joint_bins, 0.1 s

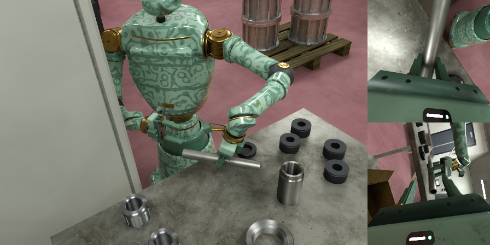R joints 28 7 -44 106 83 -42 53, 430 147 37, 21 98 -1, 0 1 100, 64. L joints 90 59 -78 85 136 -105 145, 530 329 35, -3 -33 -94, -100 6 1, 31. Torso joints 283. Camera 1300 509 838, -73 -28 -62, -28 95 -10

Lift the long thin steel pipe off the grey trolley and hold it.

128 128 128 128 128 128 128 149 129 127 127 134 129 126 128 0 128
